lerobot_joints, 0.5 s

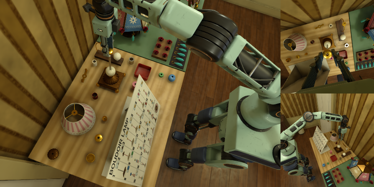R joints -8 60 -40 52 35 78 -23, 678 -93 287, -1 0 -100, -1 -100 0, 37. Torso joints 444. Base. Camera 457 373 929, 3 -43 -90, -95 -30 11
{"j1.pos": -8.3, "j2.pos": 60.0, "j3.pos": -39.9, "j4.pos": 52.3, "j5.pos": 34.6, "j6.pos": 78.0, "j7.pos": -22.7, "grip.pos": 27, "t1.pos": 443.9, "forward.pos": 0.0, "left.pos": 0.0, "turn_left.pos": 0.0}

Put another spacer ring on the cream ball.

{"j1.pos": -8.3, "j2.pos": 64.9, "j3.pos": -37.8, "j4.pos": 55.9, "j5.pos": 36.2, "j6.pos": 69.8, "j7.pos": -24.1, "grip.pos": 23, "t1.pos": 443.9, "forward.pos": 0.0, "left.pos": 0.0, "turn_left.pos": 0.0}
